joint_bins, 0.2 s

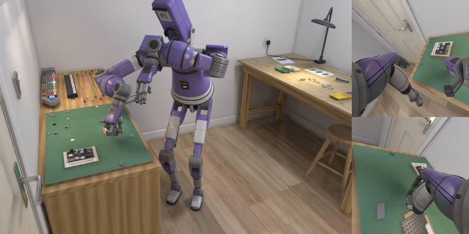R joints 90 49 -64 111 39 -82 64, 566 -185 40, 0 1 -100, 99 -14 0, 4, tips 18 33 106, 19 59 108, 6 45 63, -10 43 56. L joints 132 16 -78 99 66 -98 79, 532 -39 250, 0 0 -100, -100 0 0, 96, tips 15 12 123, 21 -106 124, 4 -106 125, -13 -107 122. Torso joints 364. Base. Camera 1640 487 766, -84 -29 -46, -32 95 0

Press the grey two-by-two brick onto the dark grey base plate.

122 141 131 146 121 103 169 0 128 128 128 128 128 128 128 128 128 128 128 128 129 128 128 128 128 128 128 255 128 128 128 128 128 128 128 128 128 128 128 128 127 128 128 128
